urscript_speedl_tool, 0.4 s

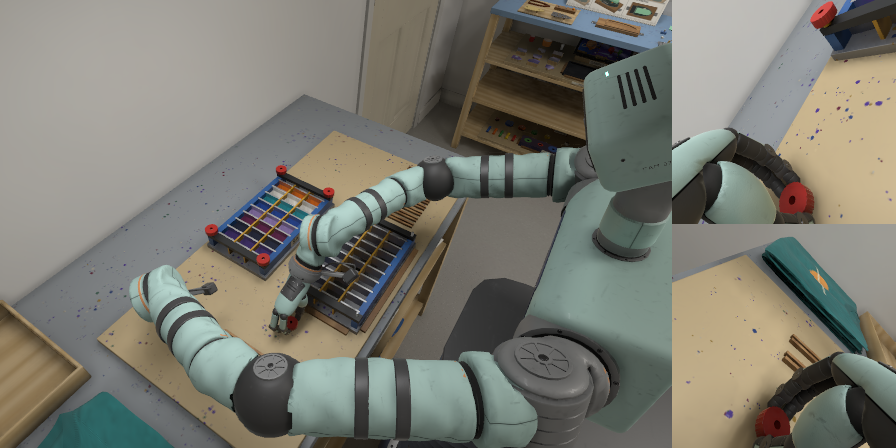R -52 755 425, 0 100 0, -67 0 -74, 21, tips 13 22 105, 20 56 105, 6 57 105. L -300 754 456, 0 100 0, 60 0 -80, 22, tips 13 -22 105, 20 -56 106, 5 -57 105. Base. Camera 784, 4 73 68, 100 -5 0

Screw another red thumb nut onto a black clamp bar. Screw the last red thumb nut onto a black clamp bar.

speedl(in_tool([0.000, -0.001, -0.027, 0.00, 0.00, 0.00]), a=5) # right
rq_move(234) # right
set_thumb([0.000, 0.000, 0.000]) # right
set_index([0.000, 0.000, 0.000]) # right
set_middle([0.000, 0.000, 0.000]) # right
speedl(in_tool([0.000, 0.000, 0.000, 0.00, 0.00, 0.00]), a=5) # left
rq_move(232) # left
set_thumb([0.000, 0.000, 0.000]) # left
set_index([0.000, 0.000, 0.000]) # left
set_middle([0.000, 0.000, 0.000]) # left
set_base([0.000, 0.000, 0.000])
